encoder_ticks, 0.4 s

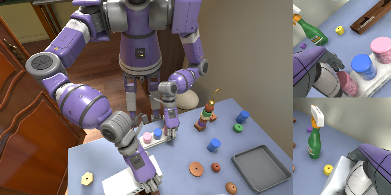R joints 97 25 -99 80 -113 40 -130, 580 13 198, -9 23 -97, 93 36 0, 63, tips 15 7 124, 21 85 125, 4 86 125, -13 86 122. L joints 17 29 -40 124 -8 -83 56, 360 117 66, 0 0 -100, -99 -14 0, 74, tips 15 -1 126, 23 -90 126, 7 -91 125, -10 -40 66. Torso joints 500. Base. Camera 717 -2 747, -65 3 -76, 7 100 -2
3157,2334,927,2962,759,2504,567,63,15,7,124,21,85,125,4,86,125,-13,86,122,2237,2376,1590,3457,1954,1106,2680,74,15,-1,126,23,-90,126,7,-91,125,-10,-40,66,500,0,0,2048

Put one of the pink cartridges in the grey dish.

3157,2333,927,2962,758,2505,567,48,18,56,110,21,55,119,4,69,122,-12,80,121,2234,2376,1590,3453,1951,1113,2682,46,15,-13,124,23,-71,126,7,-71,125,-10,-40,65,500,0,0,2048
